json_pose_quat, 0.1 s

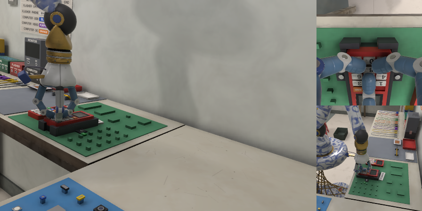R 373 -148 885, 0 -1 -100, 57 82 -1, 11, tips 0 -14 132, 11 6 132, -12 6 132. Base. Camera -83 -678 1122, 86 45 -24, 49 -86 13
{"arm": {"position": [0.373, -0.148, 0.885], "rotation": [0.000, -0.301, -0.953, 0.006], "gripper": 0.011, "thumb": [0.000, -0.014, 0.132], "index": [0.011, 0.006, 0.132], "middle": [-0.012, 0.006, 0.132]}, "base": [0.000, 0.000, 0.000]}

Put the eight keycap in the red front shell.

{"arm": {"gripper": 0.013, "index": [0.013, 0.007, 0.133], "middle": [-0.014, 0.007, 0.133]}}
